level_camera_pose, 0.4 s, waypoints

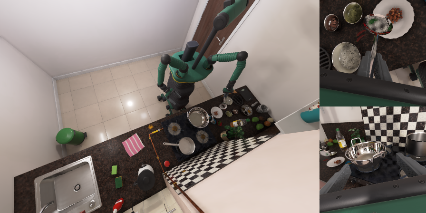R 336 1133 555, 77 23 -59, -59 -11 -80, 110. L 1042 1258 701, 22 93 -29, -94 28 18, 12. Base. Camera 2321, 11 92 38, 99 -12 0
R584783389577523441441489420110 L761814425522593471406528518012 B500500500

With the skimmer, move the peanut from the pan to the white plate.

L766802443522588459403522495000
